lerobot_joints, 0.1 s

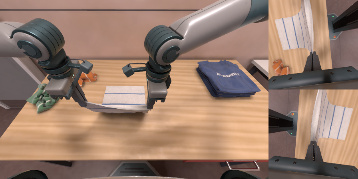R joints 115 24 -102 137 105 -73 19, 372 -64 1052, 1 0 -100, 100 -1 1, 3. L joints 102 49 -84 144 106 -92 5, 374 207 1064, 1 0 -100, -100 1 -1, 3. Torso joints 719. Base. Head 0 50. Camera 132 1 1439, 64 0 -77, 0 -100 0
{"right_j1.pos": 115.5, "right_j2.pos": 24.0, "right_j3.pos": -101.6, "right_j4.pos": 137.1, "right_j5.pos": 105.2, "right_j6.pos": -72.8, "right_j7.pos": 19.2, "right_grip.pos": 2, "left_j1.pos": 102.2, "left_j2.pos": 49.4, "left_j3.pos": -84.3, "left_j4.pos": 143.9, "left_j5.pos": 105.9, "left_j6.pos": -92.4, "left_j7.pos": 4.6, "left_grip.pos": 2, "t1.pos": 718.9, "forward.pos": 0.0, "left.pos": 0.0, "turn_left.pos": 0.0, "pan.pos": -0.1, "tilt.pos": 50.1}

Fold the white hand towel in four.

{"right_j1.pos": 115.4, "right_j2.pos": 24.0, "right_j3.pos": -101.6, "right_j4.pos": 137.2, "right_j5.pos": 105.2, "right_j6.pos": -72.8, "right_j7.pos": 19.2, "right_grip.pos": 4, "left_j1.pos": 102.1, "left_j2.pos": 49.6, "left_j3.pos": -84.2, "left_j4.pos": 144.0, "left_j5.pos": 106.2, "left_j6.pos": -92.3, "left_j7.pos": 4.5, "left_grip.pos": 2, "t1.pos": 718.9, "forward.pos": 0.0, "left.pos": 0.0, "turn_left.pos": 0.0, "pan.pos": -0.1, "tilt.pos": 50.1}
